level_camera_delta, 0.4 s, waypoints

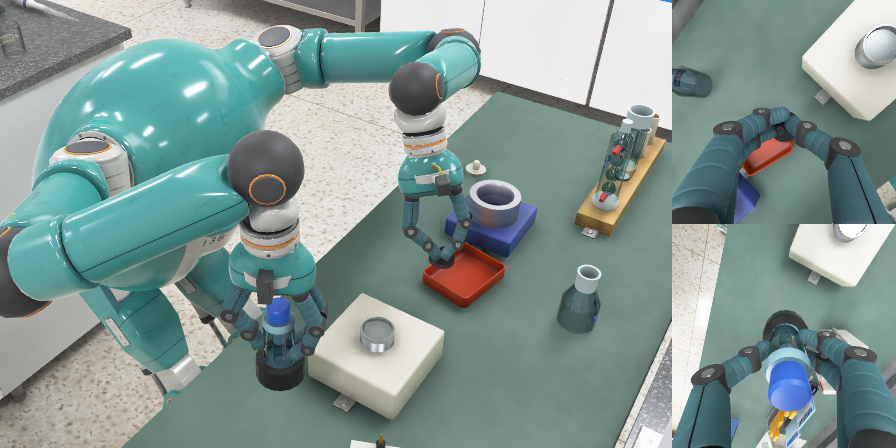R -64 631 583, 0 100 0, 99 0 -12, 26, tips 0 -21 145, 12 22 147, -12 22 146. L 156 703 827, 19 93 -32, -98 16 -13, 1, tips 0 9 145, 12 -3 144, -12 -14 147. Camera 1675, 0 62 78, 100 0 0

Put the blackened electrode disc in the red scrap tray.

R500500500500500500485t500523490i500480493m500483494 L548542558501485500499t500492497i500501500m500511496
